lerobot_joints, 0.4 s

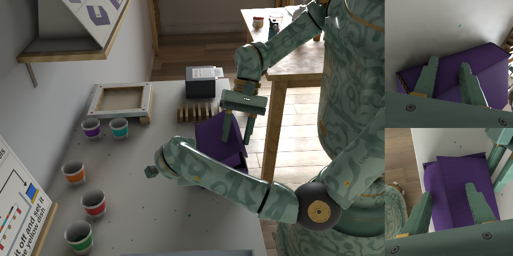R joints 57 7 -60 113 81 -113 21, 419 94 910, 22 47 -85, 96 4 27, 47. L joints 51 24 -33 78 119 -113 66, 527 113 837, -17 -66 -73, 3 -74 67, 30. Torso joints 272. Base. Camera 509 770 1456, 3 -80 -60, -100 0 -4
{"right_j1.pos": 57.0, "right_j2.pos": 6.5, "right_j3.pos": -59.9, "right_j4.pos": 113.2, "right_j5.pos": 80.7, "right_j6.pos": -113.2, "right_j7.pos": 21.5, "right_grip.pos": 43, "left_j1.pos": 51.3, "left_j2.pos": 23.6, "left_j3.pos": -33.1, "left_j4.pos": 77.6, "left_j5.pos": 118.5, "left_j6.pos": -113.5, "left_j7.pos": 66.2, "left_grip.pos": 27, "t1.pos": 271.9, "forward.pos": 0.0, "left.pos": 0.0, "turn_left.pos": 0.0}

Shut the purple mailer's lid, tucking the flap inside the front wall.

{"right_j1.pos": 58.2, "right_j2.pos": 5.8, "right_j3.pos": -57.9, "right_j4.pos": 106.7, "right_j5.pos": 85.6, "right_j6.pos": -111.7, "right_j7.pos": 18.2, "right_grip.pos": 42, "left_j1.pos": 51.4, "left_j2.pos": 23.6, "left_j3.pos": -33.1, "left_j4.pos": 77.5, "left_j5.pos": 118.5, "left_j6.pos": -113.5, "left_j7.pos": 66.2, "left_grip.pos": 27, "t1.pos": 271.8, "forward.pos": 0.0, "left.pos": 0.1, "turn_left.pos": 0.0}
